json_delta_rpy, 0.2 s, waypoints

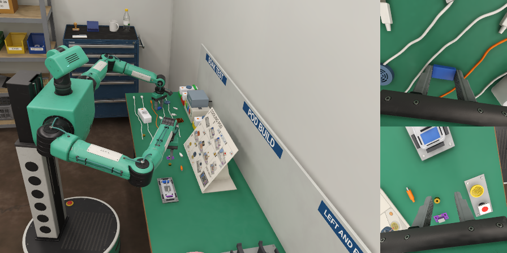R 551 23 85, -1 -1 -100, -100 -3 1, 40. L 456 681 17, -1 0 -100, -65 -76 1, 41. Base. Camera 587 -1340 1167, 5 84 -54, 100 1 10

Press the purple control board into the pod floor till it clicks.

{"right": {"position": {"x": 11.7, "y": 60.0, "z": -11.1}, "rotation": {"roll": 0.2, "pitch": -0.3, "yaw": 6.2}}, "left": {"position": {"x": 0.1, "y": 0.1, "z": -0.6}, "grip": 0.34}, "base": {"forward": 0.0, "left": 0.1, "turn_left": 0.0}}
